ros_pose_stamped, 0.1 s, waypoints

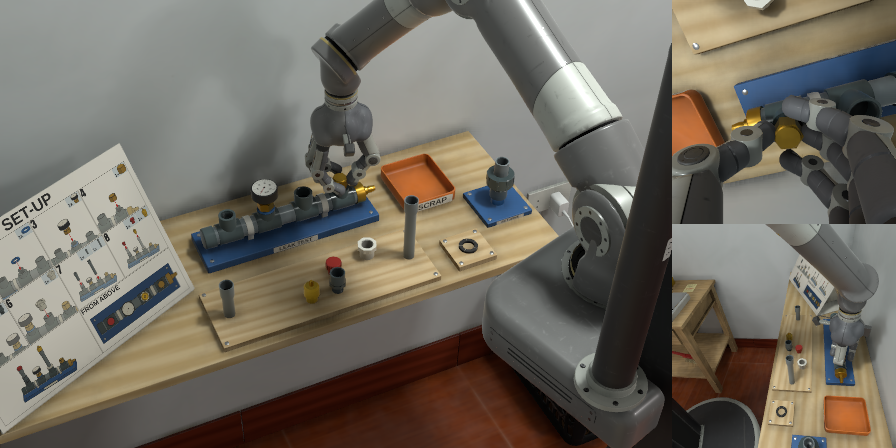R 690 -35 84, 0 0 -100, 56 83 0, 22, tips 0 -20 175, 30 7 174, 0 26 178, -30 7 174. Base. Camera -484 940 1395, 56 -46 -68, -64 -77 -1
pose: {position: {x: 0.6902, y: -0.0353, z: 0.0844}, orientation: {x: -0.294, y: -0.956, z: -0.001, w: 0.001}}
gripper: {position: 0.0224}
thumb: {thumb_x: 0.0000, thumb_y: -0.0199, thumb_z: 0.1745}
index: {index_x: 0.0303, index_y: 0.0069, index_z: 0.1737}
middle: {middle_x: 0.0000, middle_y: 0.0258, middle_z: 0.1783}
ring: {ring_x: -0.0303, ring_y: 0.0069, ring_z: 0.1738}
base: {forward: 0.0000, left: 0.0000, turn_left: 0.000}

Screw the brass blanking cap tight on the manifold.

pose: {position: {x: 0.6927, y: -0.0330, z: 0.0855}, orientation: {x: -0.685, y: -0.728, z: -0.002, w: -0.002}}
gripper: {position: 0.0084}
thumb: {thumb_x: 0.0000, thumb_y: -0.0026, thumb_z: 0.1672}
index: {index_x: 0.0303, index_y: 0.0077, index_z: 0.1737}
middle: {middle_x: 0.0000, middle_y: 0.0054, middle_z: 0.1724}
ring: {ring_x: -0.0303, ring_y: 0.0079, ring_z: 0.1742}
base: {forward: 0.0002, left: 0.0000, turn_left: 0.000}
